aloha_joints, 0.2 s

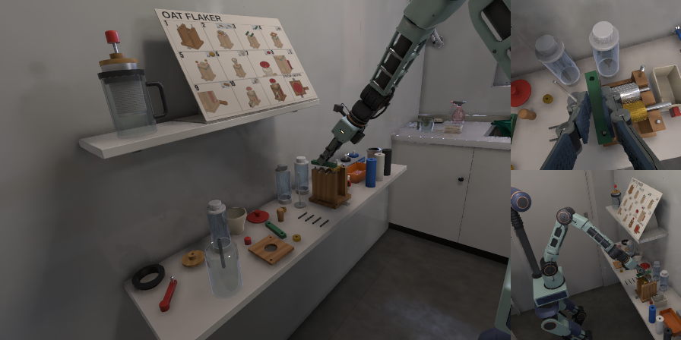R joints -3 26 -32 113 81 27 88, 613 -177 185, 64 -1 -77, 1 -100 1, 17. Torso joints 354. Base. Camera 108 597 480, 71 -62 -33, -68 -73 -11
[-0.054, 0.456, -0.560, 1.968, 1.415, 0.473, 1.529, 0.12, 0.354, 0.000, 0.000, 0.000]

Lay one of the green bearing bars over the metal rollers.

[-0.047, 0.465, -0.549, 1.972, 1.444, 0.468, 1.502, 0.06, 0.354, 0.000, 0.000, 0.000]
